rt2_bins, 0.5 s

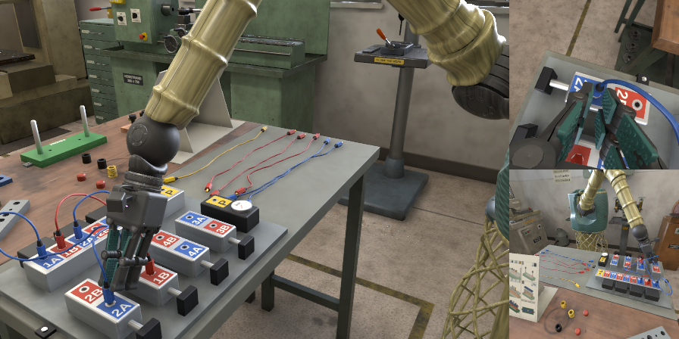R 847 -416 90, 47 21 -86, 33 -94 -5, 14. Camera 1036 171 548, -57 -71 -42, -77 63 -1

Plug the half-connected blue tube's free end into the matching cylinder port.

0 129 129 113 128 128 128 255
